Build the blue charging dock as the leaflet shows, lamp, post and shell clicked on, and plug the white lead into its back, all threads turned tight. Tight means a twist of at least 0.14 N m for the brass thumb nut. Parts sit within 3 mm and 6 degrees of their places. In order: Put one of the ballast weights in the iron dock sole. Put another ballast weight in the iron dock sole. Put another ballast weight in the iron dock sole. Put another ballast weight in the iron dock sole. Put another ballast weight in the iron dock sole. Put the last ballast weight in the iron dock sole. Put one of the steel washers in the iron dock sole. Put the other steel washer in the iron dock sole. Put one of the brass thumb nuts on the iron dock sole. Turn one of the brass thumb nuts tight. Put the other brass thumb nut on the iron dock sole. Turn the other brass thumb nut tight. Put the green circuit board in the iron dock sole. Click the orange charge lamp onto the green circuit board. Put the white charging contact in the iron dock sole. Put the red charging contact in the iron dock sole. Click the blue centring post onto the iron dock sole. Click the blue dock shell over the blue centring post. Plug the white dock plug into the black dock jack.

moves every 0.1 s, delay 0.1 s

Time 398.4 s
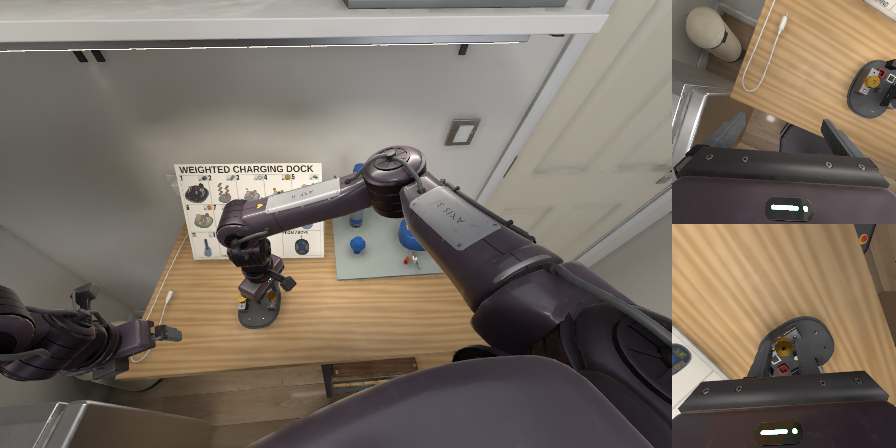C549 R455658324500600500466500406034e524561326 L402638287490597523592500540110e372541213

R502499500501447500500
R501499500501447500500
R501499499500446500500e491484497
R502499499500446500500
R502499500500447500500
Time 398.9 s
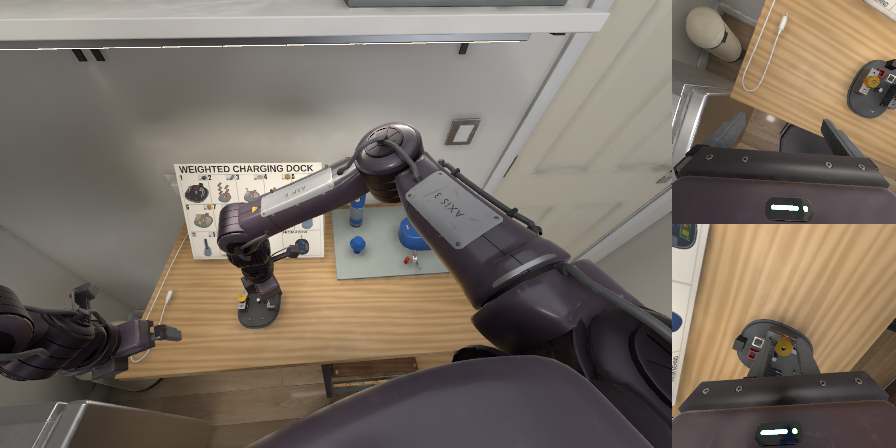C549 R455658325500600500564500423034e521552326 L402637287490597522592500540110e372541213

R501499499500447500500e489484494
R501499499500447500500
R501499499500447500500
R502499500500447500500e495494497
R502499500501447501500e498500499
